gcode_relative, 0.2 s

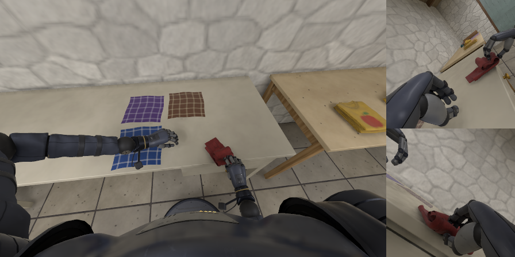R 344 -194 817, 78 7 -62, 61 5 79, 11, tips 15 37 123, 21 62 125, 4 62 124, -12 59 122, -28 60 110. L 440 63 874, 18 -50 -85, -29 80 -53, 8, tips 15 -35 124, 21 -58 125, 4 -59 126, -12 -59 122, -28 -61 109. Base. Head -5 55. Camera 122 -6 1454, 57 -5 -82, -9 -100 0

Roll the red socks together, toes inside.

T1 G91 G1 X2.0 Y0.1 Z10.6 A-0.8 B6.7 C1.8 S0.0
T1 M100 (middle) 0.7 -0.9 -0.2
T1 M100 (little) -0.1 -1.0 0.0
T2 G91 G1 X0.0 Y0.0 Z0.0 A0.0 B0.0 C0.0 S8.7
